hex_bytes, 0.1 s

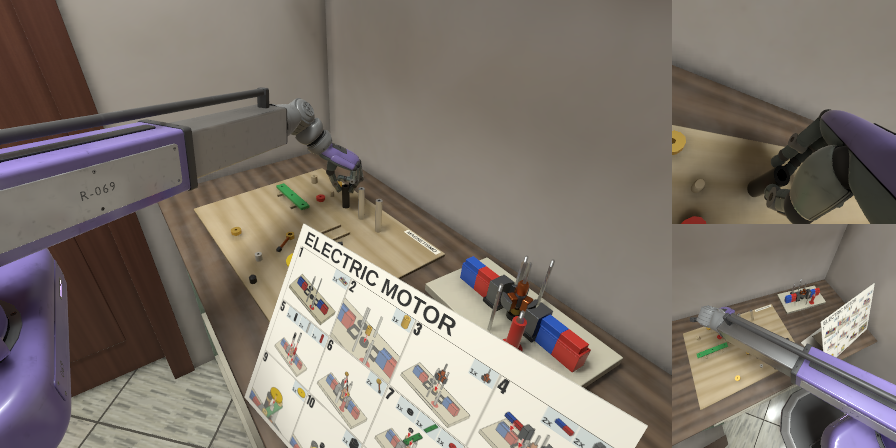R 11 513 919, 0 100 0, 100 0 6, 17, tips 15 30 122, 24 62 123, 7 61 124, -9 31 78, -18 32 70. Base. Camera 584, -2 57 82, 100 3 0

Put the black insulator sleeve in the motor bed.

800800800800800800D7D8008008008007F2800800800800800800800800800800800800800
